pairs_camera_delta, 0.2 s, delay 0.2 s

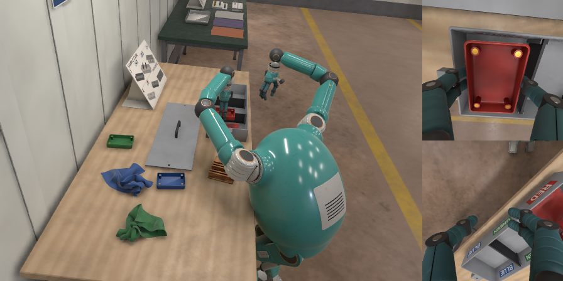R 316 -250 1941, -9 81 58, -74 34 -58, 51, tips 0 -34 145, 12 33 147, -12 33 146. L 61 -148 1875, -8 81 58, 4 -58 81, 79, tips 0 51 145, 12 -45 147, -12 -45 147. Base. Camera 1087, 8 -81 -58

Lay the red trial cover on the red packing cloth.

R: position x=+0 y=+0 z=+0 grip=-1 thumb thumb_x=+0 thumb_y=+0 thumb_z=+0 index index_x=+0 index_y=+1 index_z=+0 middle middle_x=+0 middle_y=+1 middle_z=+0 | L: position x=+10 y=-2 z=+8 rotation rx=+0.4 ry=+1.0 rz=+0.9 grip=-15 thumb thumb_x=+0 thumb_y=-24 thumb_z=-2 index index_x=+0 index_y=+20 index_z=-2 middle middle_x=+0 middle_y=+20 middle_z=-2 | base forward=+0 left=+0 turn_left=+0.0
